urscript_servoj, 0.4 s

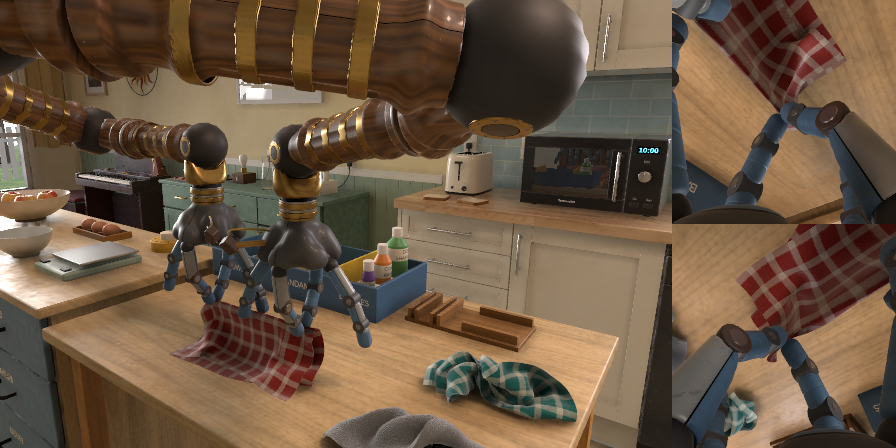R joints 64 85 -111 132 71 -79 62, 482 -253 96, 0 0 -100, 98 17 0, 0, tips 0 -9 179, 116 0 177, 0 9 178, -116 0 177. L joints 25 73 -100 120 71 -90 107, 479 -30 96, -1 0 -100, -98 -17 0, 0, tips 0 9 179, 116 0 177, 0 -8 180, -116 0 177. Torso joints 413. Base. Camera -69 -758 437, 77 60 -23, 62 -79 0
servoj([1.1087, 1.4762, -1.9292, 2.3112, 1.2476, -1.3758, 1.0764]) # right
rq_move(255) # right
set_thumb([0.000, -0.009, 0.179]) # right
set_index([0.116, 0.000, 0.177]) # right
set_middle([0.000, 0.009, 0.178]) # right
set_ring([-0.116, 0.000, 0.177]) # right
servoj([0.4398, 1.2825, -1.7502, 2.0980, 1.2335, -1.5672, 1.8597]) # left
rq_move(255) # left
set_thumb([0.000, 0.009, 0.179]) # left
set_index([0.116, 0.000, 0.177]) # left
set_middle([0.000, -0.008, 0.180]) # left
set_ring([-0.116, 0.000, 0.177]) # left
set_torso([0.413])
set_base([0.000, 0.000, 0.0000])

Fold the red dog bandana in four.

servoj([1.0849, 1.4524, -1.9430, 2.2466, 1.2303, -1.3607, 1.0452]) # right
set_thumb([0.000, 0.018, 0.159]) # right
set_middle([0.000, -0.029, 0.148]) # right
servoj([0.4402, 1.2756, -1.7683, 2.0415, 1.2175, -1.5353, 1.8115]) # left
set_thumb([0.000, -0.019, 0.160]) # left
set_middle([0.000, 0.031, 0.147]) # left
set_ring([-0.115, 0.000, 0.177]) # left
set_base([0.000, 0.000, 0.0002])
